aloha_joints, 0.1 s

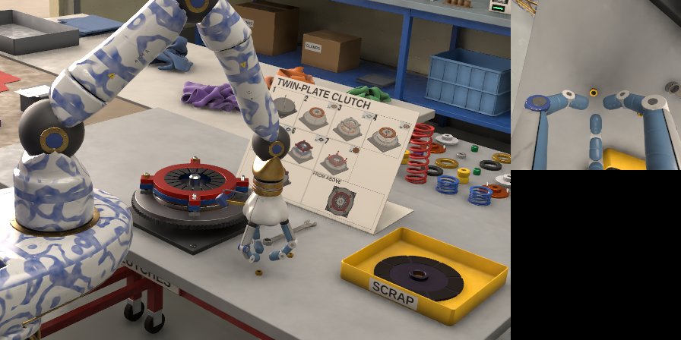R joints 31 40 0 116 1 24 -32, 410 -209 37, 0 1 -100, 100 -1 0, 25, tips 0 -20 132, 17 10 132, -18 10 133. Torso joints 594. Base. Camera -734 -1134 822, 71 60 -37, 66 -75 6
[0.543, 0.696, -0.001, 2.026, 0.023, 0.426, -0.555, 0.17, 0.000, -0.020, 0.132, 0.017, 0.010, 0.132, -0.018, 0.010, 0.133, 0.594, 0.000, 0.000, 0.000]

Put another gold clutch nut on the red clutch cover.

[0.510, 0.717, -0.039, 2.034, 0.083, 0.395, -0.440, 0.17, 0.000, -0.020, 0.132, 0.018, 0.010, 0.133, -0.018, 0.010, 0.133, 0.594, 0.000, 0.000, 0.000]
